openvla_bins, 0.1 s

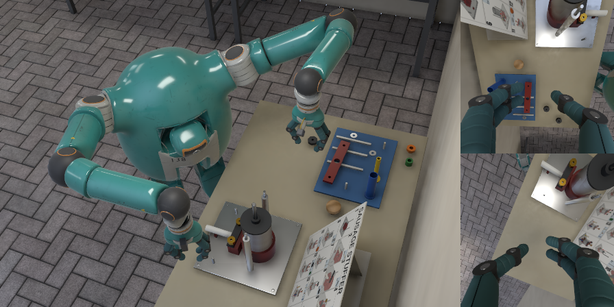R -101 254 1315, 9 62 78, 99 -16 1, 27, tips 0 -22 145, 12 22 147, -12 21 147. L 226 -33 1516, 11 64 76, -90 -25 35, 43, tips 0 30 146, 12 -29 147, -12 -30 146. Base. Camera 1463, -10 -63 -77

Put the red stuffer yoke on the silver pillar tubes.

128 128 128 128 128 128 55 128 128 128 128 128 128 128 128 128 139 122 142 128 128 129 87 128 128 128 128 128 128 128 128 128 128 128 128
